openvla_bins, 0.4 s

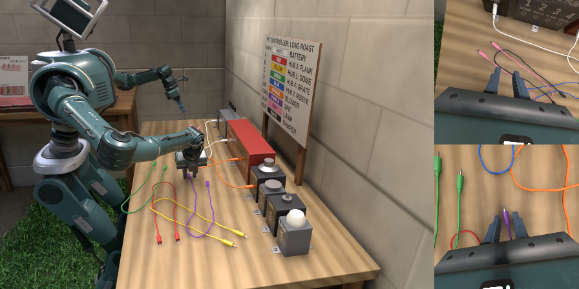R -106 117 1140, -12 68 73, 96 -10 26, 26. L -177 -184 1530, 39 82 42, 17 39 -91, 26. Base. Camera 579, 1 -92 -40

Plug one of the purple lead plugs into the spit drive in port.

128 128 128 128 128 128 0 128 128 128 128 128 128 61 128 128 128
